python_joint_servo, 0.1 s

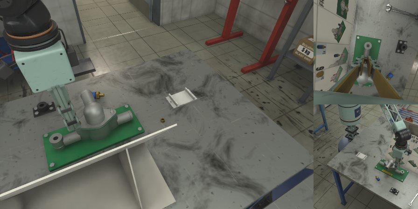R joints 30 69 45 0 66 -33, 956 -536 97, 0 0 -100, 4 -100 0, 12. Torso joints 228. Camera 923 -121 538, -33 -60 -73, -88 47 2
arm.servo_j([0.527, 1.204, 0.790, 0.006, 1.148, -0.570])
arm.gripper.move(0.012)
torso.move(0.228)

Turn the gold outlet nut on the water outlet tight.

arm.servo_j([0.527, 1.207, 0.780, -0.003, 1.155, -0.192])
arm.gripper.move(0.000)
